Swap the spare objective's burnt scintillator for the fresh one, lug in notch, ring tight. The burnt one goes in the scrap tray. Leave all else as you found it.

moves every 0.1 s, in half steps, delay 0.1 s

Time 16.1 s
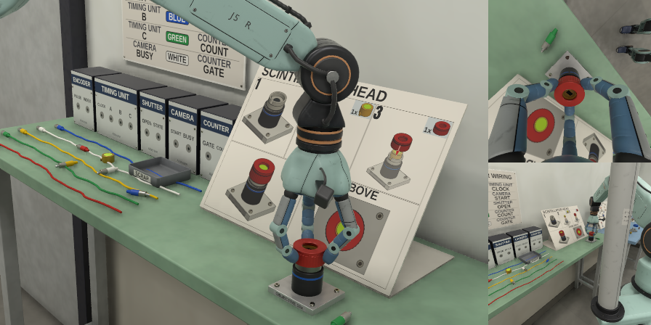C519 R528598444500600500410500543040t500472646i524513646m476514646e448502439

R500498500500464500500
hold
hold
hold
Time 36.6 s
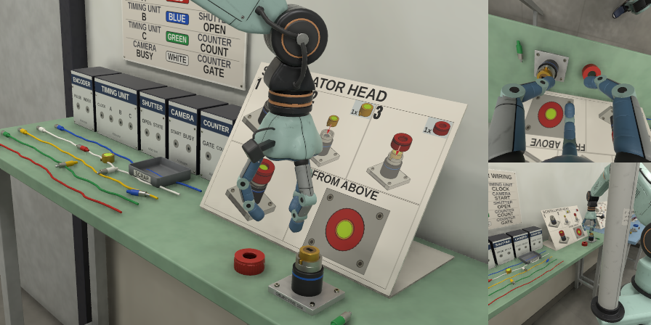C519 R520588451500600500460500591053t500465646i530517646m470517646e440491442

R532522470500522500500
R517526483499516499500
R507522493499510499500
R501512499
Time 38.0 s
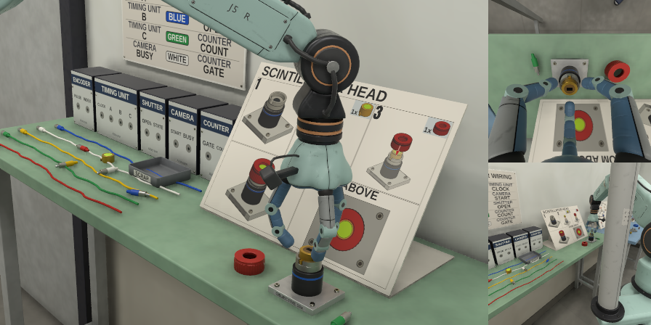C519 R528595444500600500477500597044t500470646i526515646m474515646e447500439

R500508500t500504500i497498500m504498500
R500506500t500504500i497498500m504498500
R500504500t500504500i497498500m504498500
R500504500t500504500i497498500m504497500
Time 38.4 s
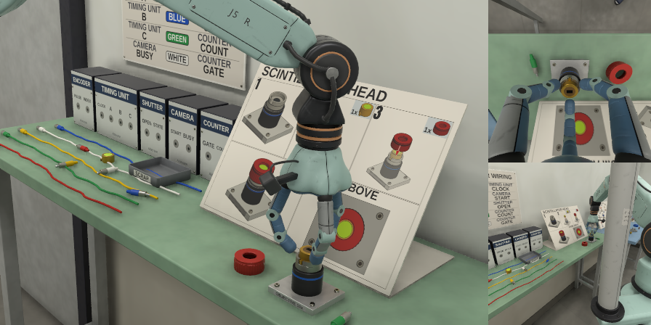C519 R528597444500600500477500597035t500475646i523513646m478513646e447501439

R500504500t500504500i497498500m504497500
Rt500504500i497498500m504497500
Rt500504500i497498500m504498500
Rt500501500i499500500m501499500
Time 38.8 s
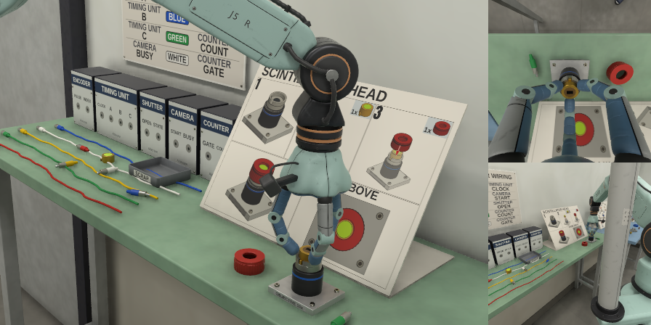C519 R528598444500600500477500597026t500480647i519511646m482510647e447501439

Rt500504498i495498498m506496497
Rt500507497i491495496m510494495
Rt500509496i490494495m512493494
R500498500
R500482500
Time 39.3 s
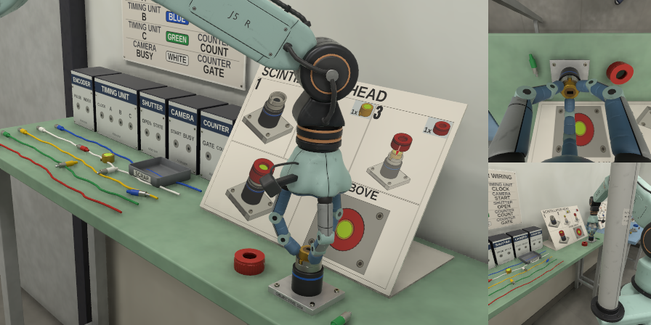C519 R528598444500600500477500597023t500481646i518510646m483510647e447501439

R496466504500498497500t500507497
R474470528500490486500i491495496
R448488553502484473500
R432496571504478463500t500508496i490495495m511493494
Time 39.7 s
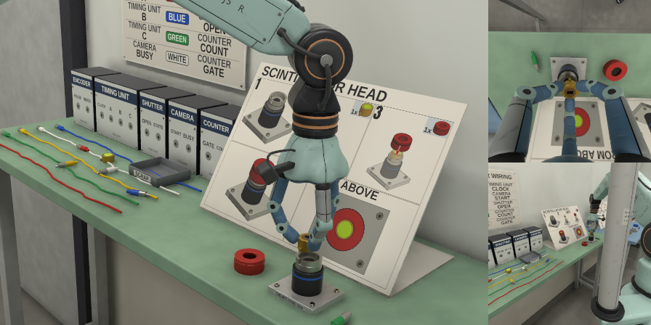C519 R526593447504600500474501597023t500481646i518510646m483510646e444495440

R427500580505476459500t500509496i488494495m513492493
R429504582507476458500t500510495i487493494m514491492
R432508582507476461500t500511495i486493493m515491491
R436508583505476476500
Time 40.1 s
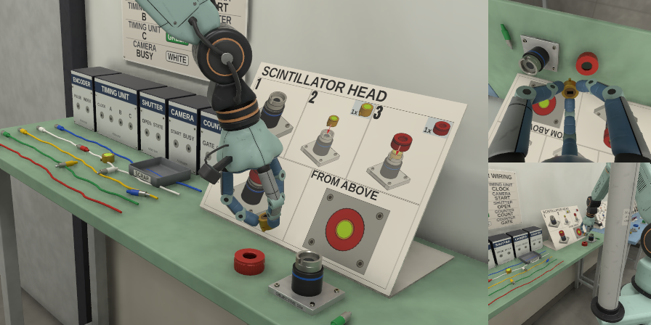C519 R511593463533594507459507591022t500481646i518509646m484510646e427476445

R440506585503476492500
R444506586500476500500
R447506586500474503500
R447506589501474504500t500509496i488495494m512492493
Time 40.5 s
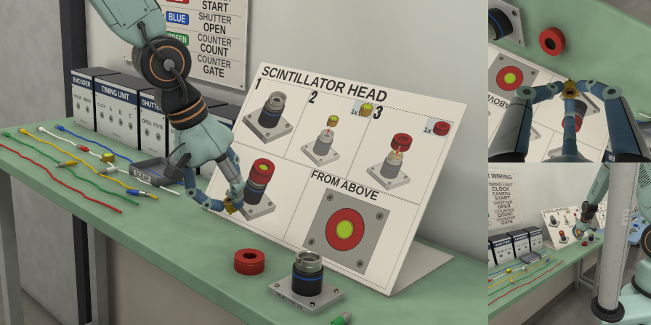C519 R498594481541590516444511582022t500482646i518509646m484510646e420471451

R448508591501476504500t500510495i487494493m513491492
R448508594500476503500t500511495i486493493m514491492
R450508595500474503500
R454508594500474503500t500509496i488494494m513492493
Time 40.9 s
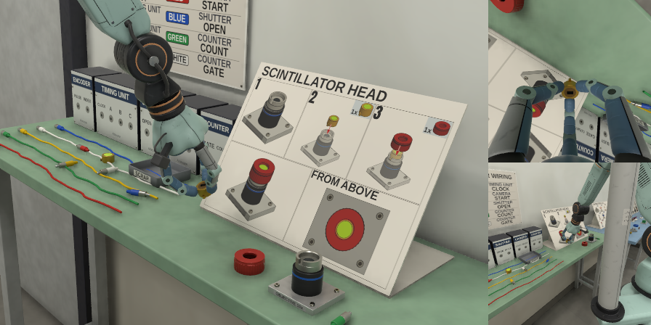C519 R486596501536590523430509571022t500482646i517510645m484509646e417471458

R455508595501476501500t500511495i486493493m515491492
R454508597503476500500
R457508597500476500500
R461508598491474511500
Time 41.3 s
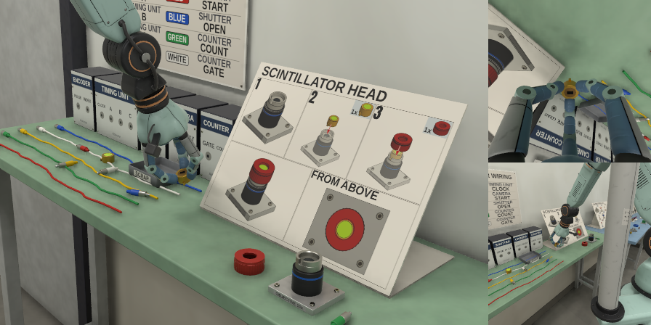C519 R476598521530591530418509557022t500482646i517510645m484510646e415473466

R464510601480474522500t500509496i489495495m512492494
R465510602470476526500t500510496i487494494m514491493
R468510597467476523500t500511495i486493493m515491492
R475508584471480519500
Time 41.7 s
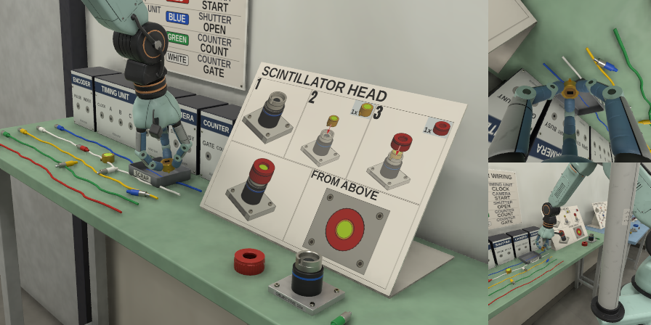C519 R466600542513597520408504539022t500482646i517510645m483510646e416481480

R480508569476484515500
R488508545484488510500
R494510525491492505500
R497506511494496503500
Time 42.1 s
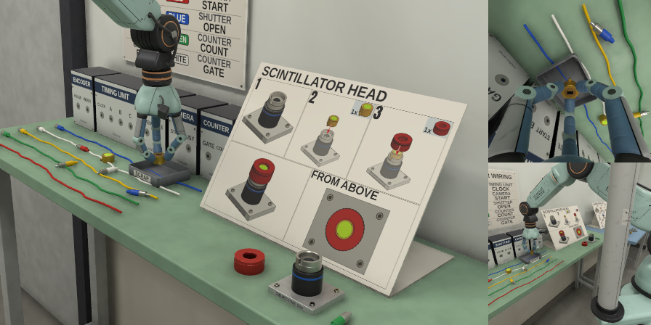C519 R461602556501600502404500527022t500482646i517510645m483510646e417495493

R500504503
hold
hold
hold
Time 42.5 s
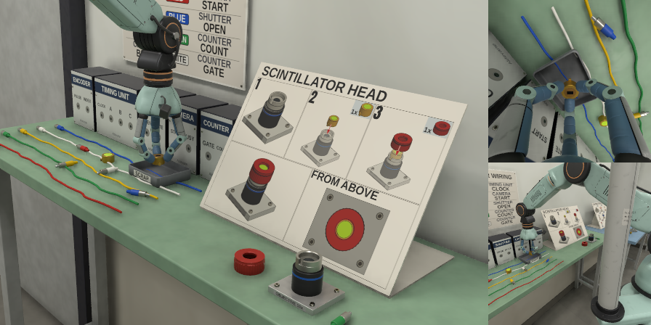C519 R460603558500600499403500525022t500482646i517510645m483510646e418498496

R507504510
R512510522501500499500
R511520517
R503526506
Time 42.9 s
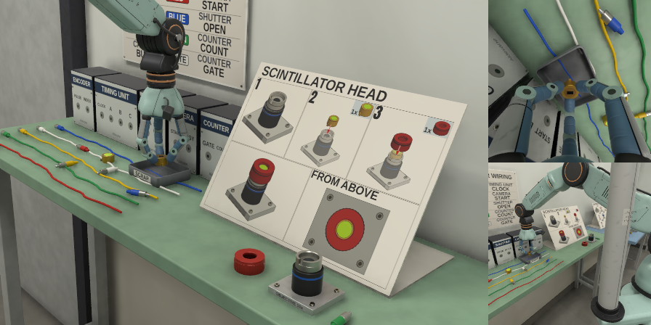C519 R462604561500600500403500525022t500482646i517510645m483510646e418500497

R500528500
R500522500
R500516500
R500512500
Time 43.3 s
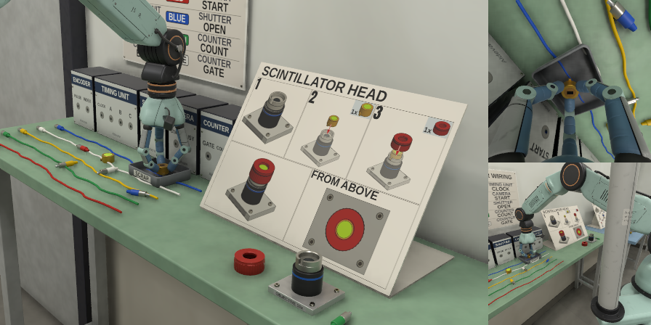C519 R462610561500600500403500525022t500482646i517510645m483510646e419504498

hold
Rt500509496i489494495m513492493
Rt500511495i487493494m515491492
hold
Rt500508496i490495495m511493494
Rt500503499i497498499m504498498
Rt500499500i501501500m499501500
Rt500497500i503502500m497502500
Rt500495500i504502500m496502500
Rt500490500i508505500m492504500
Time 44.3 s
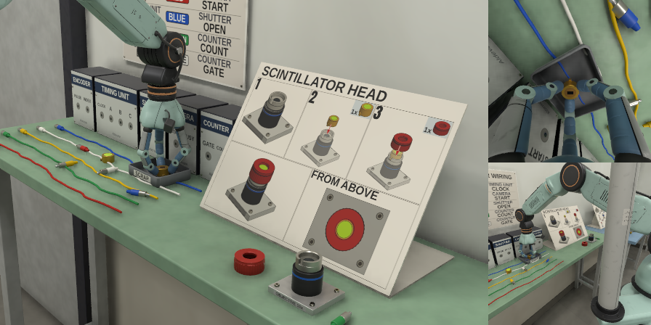C519 R462611561500600500403500525026t500480646i519511646m482511646e419504499

Rt500492501i505503501
Rm496502501
hold
hold
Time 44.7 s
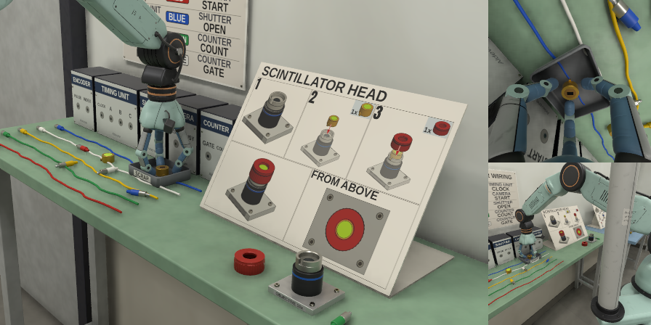C519 R462611561500600500403500525042t500471647i525514646m475514647e419504499

R500496500500502500500
R499482499500504500500
R496468498500508500500
R484464501500524500500
R473468504500540500500
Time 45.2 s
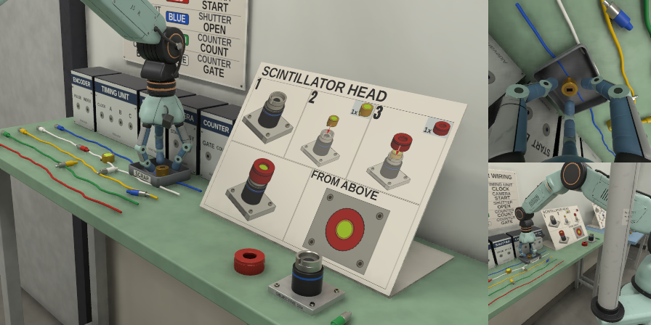C519 R462607561500600500404500528042t500471647i525514646m475514647e419502498

R462474506500550500500
R452478510500556500500
R449484513499556501500
R450488517500554503500
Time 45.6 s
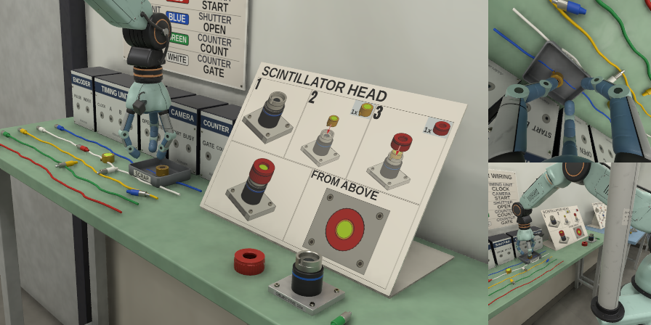C519 R454601562501600500420500560042t500471647i525514646m475514647e414496497

R451490522501556501500
R450494526500556500500
R453498531500558500500
R455500534500558500500
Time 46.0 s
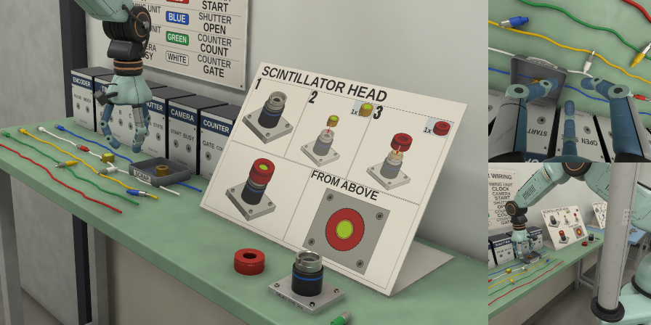C519 R443599566500600500451500587042t500471647i525514646m475514647e409493499

R461504537500556500500
R465508539500556500500
R469512543501556501500
R474518542501554501500
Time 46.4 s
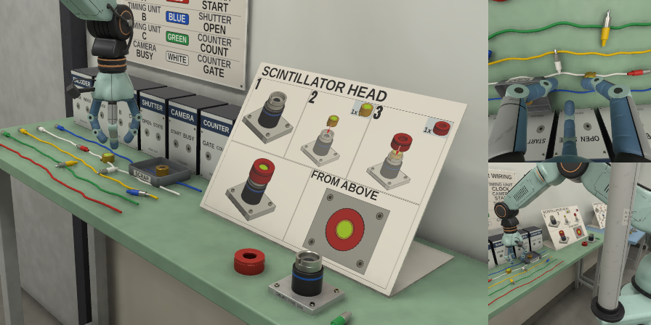C519 R434600574501600500492500600042t500471647i525514646m475514647e404495503

R484522535500546500500
R491522525500538500500
R494520514500526500500
R497514506500516500500
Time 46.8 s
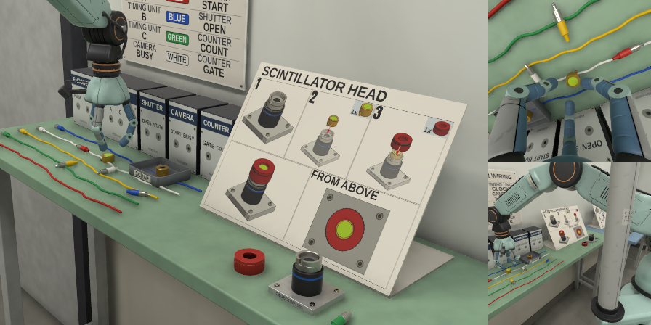C519 R430604581500600500528500596042t500471647i525514646m475514647e403502509

R500508503
R501504501
hold
hold
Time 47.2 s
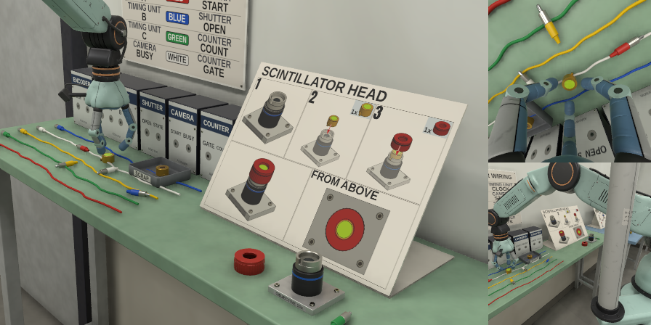C519 R429606582500600500534500594042t500471647i525514646m475514647e402504510

hold
R497510500500512500500t500505500i496498500m505497500
R496520498501522499500
R497522500501526499500t500505500i496498500m505497500
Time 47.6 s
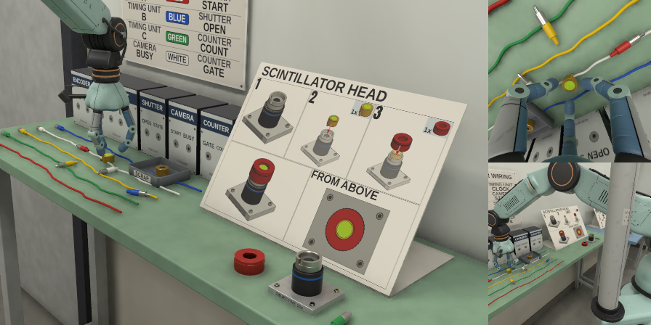C519 R429608582500600500540500592038t500473647i524514646m477513647e403504510

R499516499500524500500t500505500i496498500m505497500
R500510500501516501500t500505500i496498500m505497500
R500506500t500505500i496498500m505497500
Rt500503500i496498500m505497499
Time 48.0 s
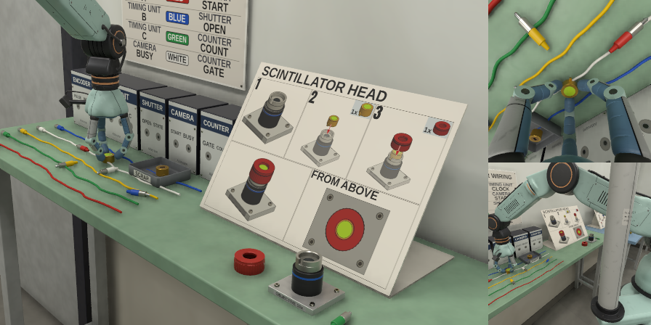C519 R429611582500600501552499585026t500479647i519511646m482510647e403505510

Rt500501500i499500500m502499499
Rt500506497i494496497m508495496
Rt500511495i488493493m514492492
Rt500514494i484490491m518490490
Rt500513494
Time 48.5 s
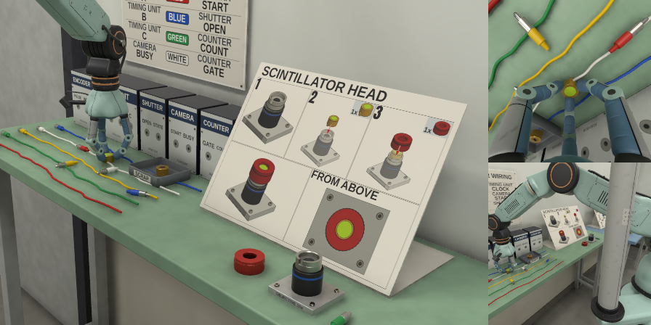C519 R429611582500600501552499585023t500481646i518511646m484509647e403505510

R500496500
R502482496501500499500t500509496i490494495m512493494
R507468487504498499500
R521464461516492496500
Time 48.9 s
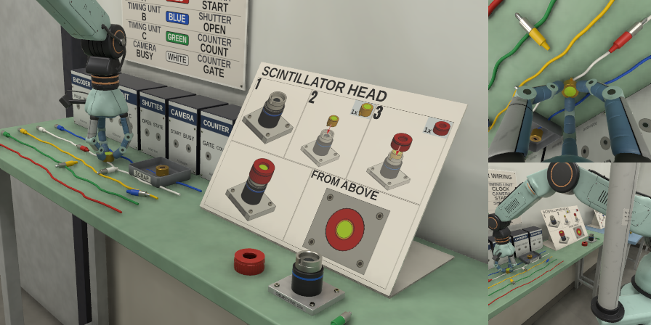C519 R429610582500600501552499585022t500481646i517510646m484509646e403504510

R534468434524488493500i489493495
R544472413529486489500i488493494
R550476408529484484500t500511495i487492493m514492493
R550480408527486479500i486491493m515491492
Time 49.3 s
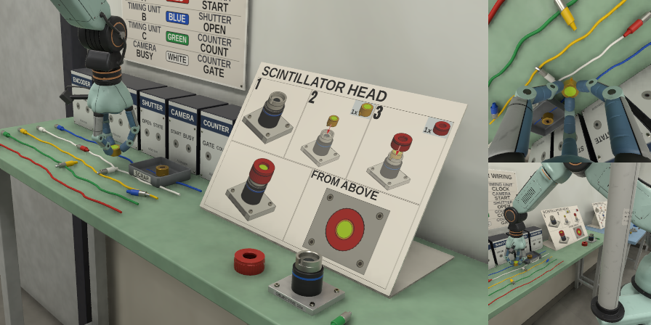C519 R436603570504598518545482588022t500481646i518510646m484509646e405488496

R552482406526486478500
R552486409516486476500
R553486411506488478500
R554488409496488482500t500512495i485491493
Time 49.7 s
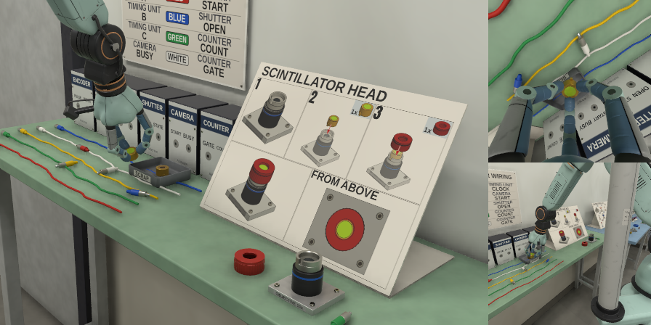C519 R448599551517592536531460586022t500481646i518510646m484509646e408475479

R556488411490488484500t500513494i484491492m516490491
R557488412488488487500
R559488411488488487500
R559490411488488487500
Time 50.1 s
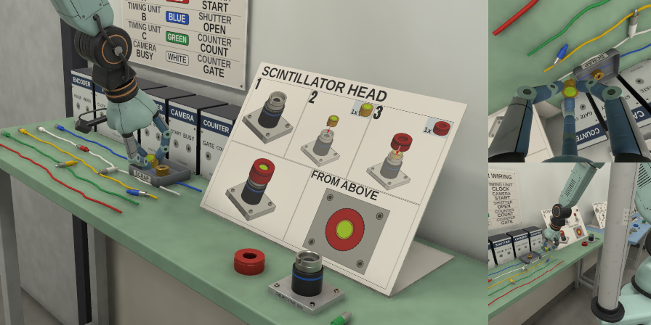C519 R461596532525590535517461590022t500481646i517510646m484509646e410471469

R560490409486488486500
R560492409485488487500
R560492412486488488500
R561492411486490488500
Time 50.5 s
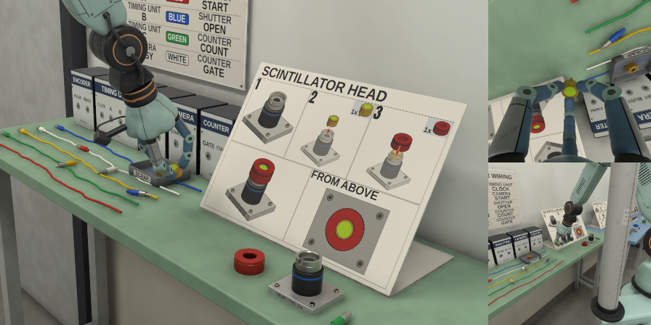C519 R474594513532590529505468595022t500481646i517510646m484509646e412469461

R561492411485490487500
R563494412485488487500
R563494412485488487500
R564494411483490488500
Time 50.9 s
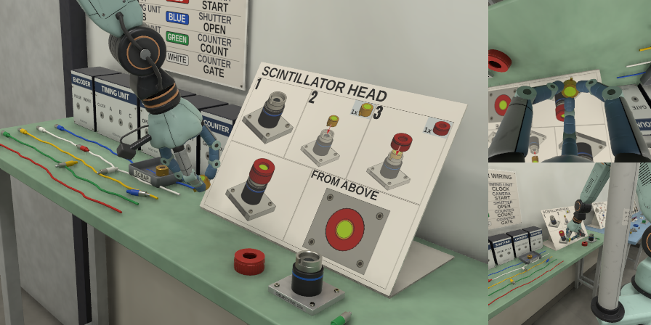C519 R488592494538590523494478597022t500481646i517510646m484509646e415469454

R564494411483490491500
R566496412482488504500i485490492m516491491
R566496415477488519500
R570498414477486528500
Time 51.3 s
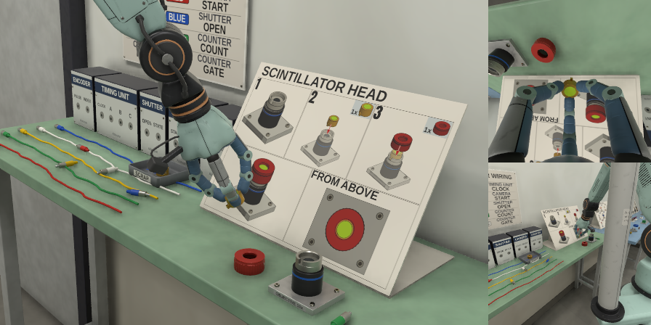C519 R502591475540590515484490598022t500481646i517510646m484509646e420471448

R571498415479486531500
R570500420484486529500
R568504421488486528500
R560508429492488527500
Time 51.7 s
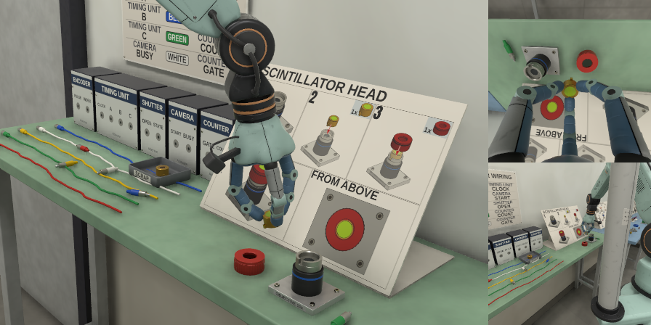C519 R517591457518598504475501597022t500481646i517510646m484509646e433482443

R546510447495490521500
R532512467497492514500
R516514482498496507500
R506510492500498503500
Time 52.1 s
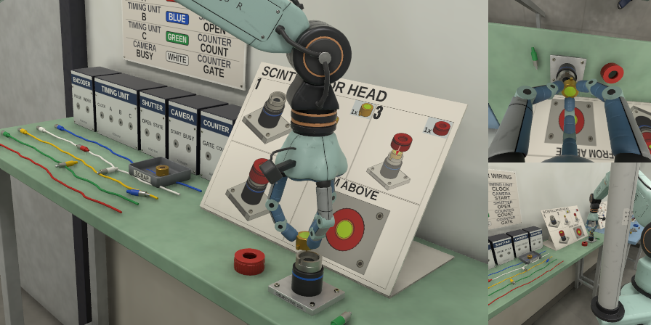C519 R527593445501600501467500594022t500481646i517510646m484509646e445498439

R501506499
hold
hold
hold
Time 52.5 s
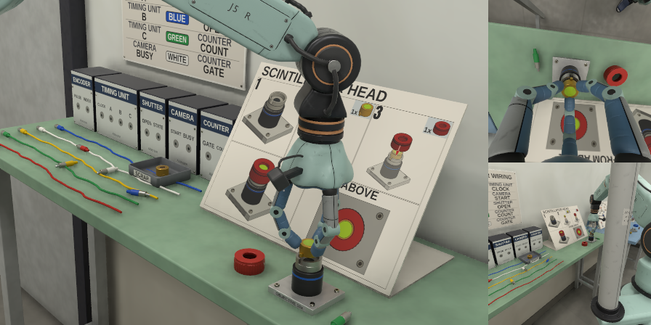C519 R528595444500600501466499594022t500481646i517510646m484509646e447500439

R500502500
R501506501499498499500
R501508501
R500510500500498500500
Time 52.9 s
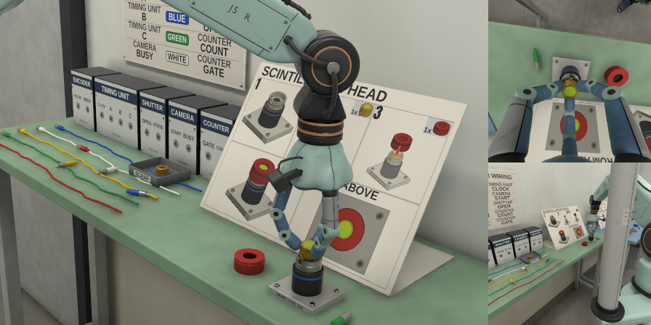C519 R528595444501600500465500594022t500481646i517510646m484509646e447500439

R500510500
R500510500
R500506500
hold
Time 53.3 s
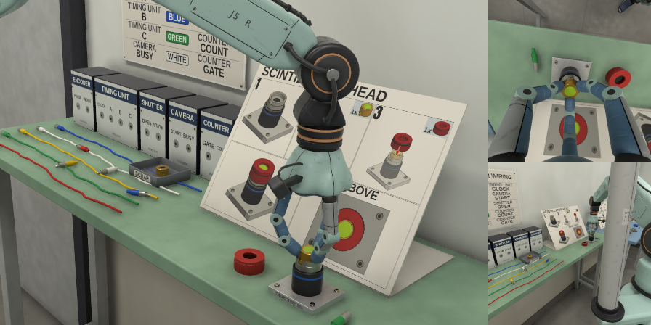C519 R528597444501600500464500593022t500481646i517510646m485509646e447501439

Ri485489491m516492492
hold
hold
R500504500t500507497i492495496m508496496
Rt500501500i499500500m500499500
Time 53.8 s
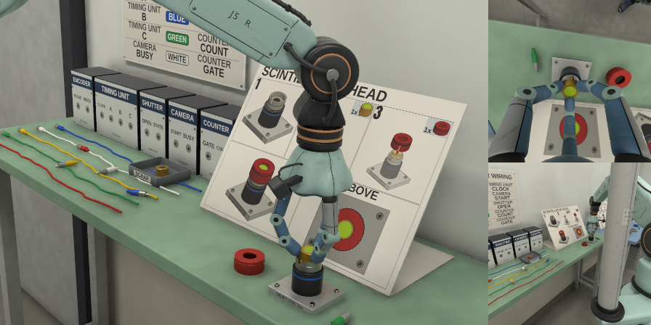C519 R528597444501600500464500593022t500481646i518510646m485509646e447501439

Rt500498500i502501500m498501500
Rt500496500i503502500m496502500
Rt500490499i509505500m489506500
Rt500482500i516509500m481511500
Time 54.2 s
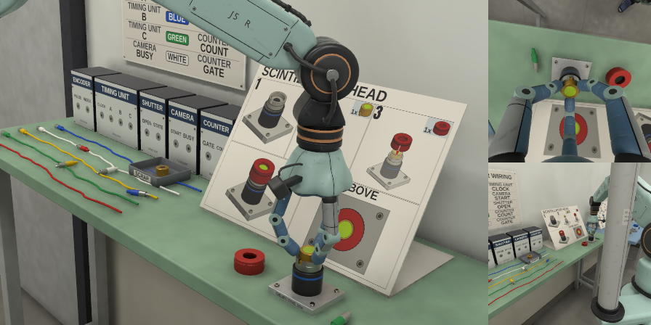C519 R528598444500600500464500593027t500478647i520511646m483510646e447502439

Rt500486500i512507500m486508500
Ri507504500m492505500
hold
hold
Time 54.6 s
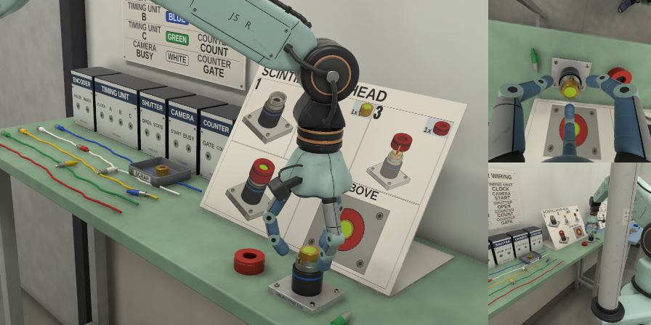C519 R528598444500600500464500593059t500462647i533519646m467519646e448502439

R500498500
hold
R497490503
R493476507
R477474522
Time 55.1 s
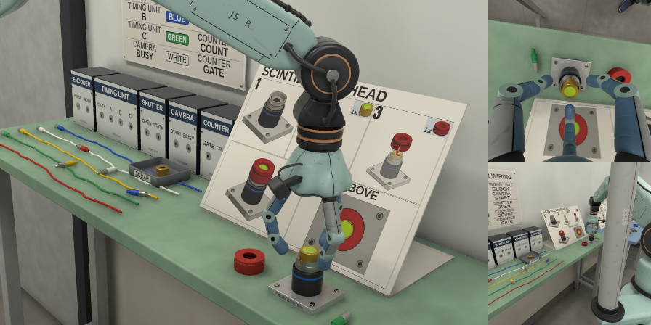C519 R528597445500600500464500593060t500462647i533519646m467519646e447501439

R455486543
R438504559
R431522566
R436536558
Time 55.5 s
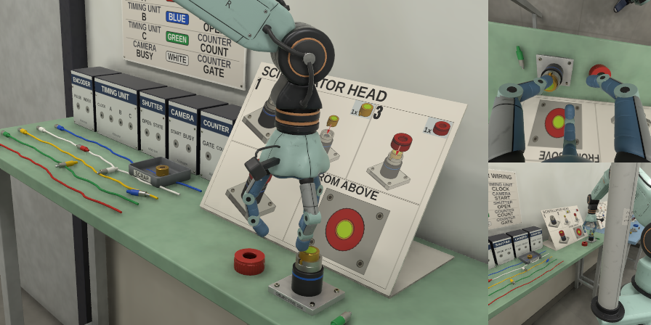C519 R519594453501600500464500593060t500462647i533519646m467519646e442492443

R452542543
R471540528
R486532514
R496520504
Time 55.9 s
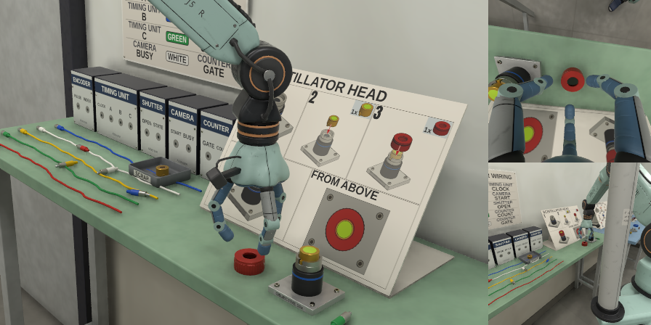C519 R508602462501600500464500593060t500462647i533519646m467519646e439489448

R500510500
R500504500
hold
hold
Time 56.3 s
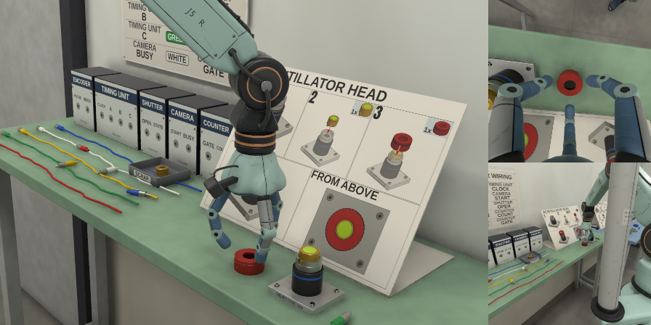C519 R508605463500600500464500593060t500462647i533519646m467519646e439490448

hold
R500514500t500505500i496498500m504498500
R500526500499500501500
R500528500t500505500m504498500
R500522500t500505500i496498500m504498500
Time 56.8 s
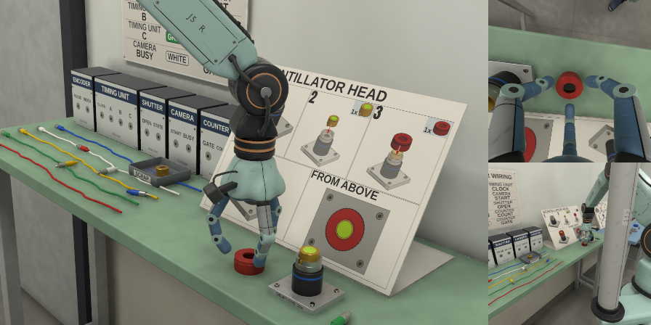C519 R508608463500600500464500593054t500466647i531518646m469518646e440492448

R500514500t500505500i496498500m504498500
R500508500t500505500m504497500
Rt500505500i496498500m504497500
Rt500499500i501500500
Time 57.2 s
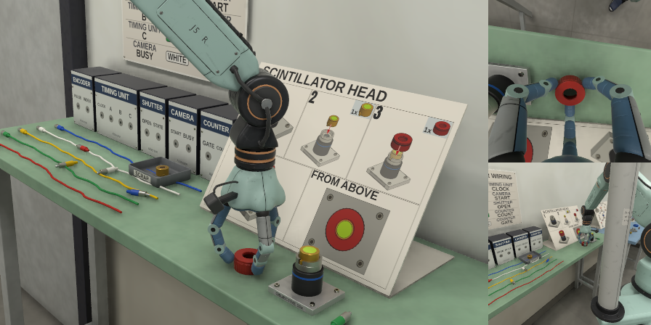C519 R508611463500600500464500593045t500471647i527516646m474516646e442494449

Rt500505498i493496498m506496498
Rt500512495i486491494m514492494
Rt500518493i479488490m520489490
Ri480489491m519489491
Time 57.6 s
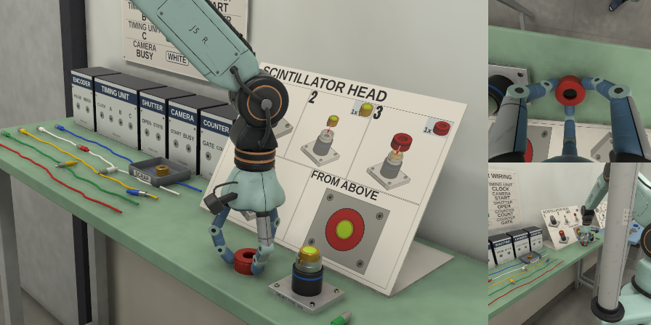C519 R508612463500600500464500593041t500472646i525514646m475515646e442494449

R500498500t500516494
R501484499
R506468494500498500500
R516452485500496500500
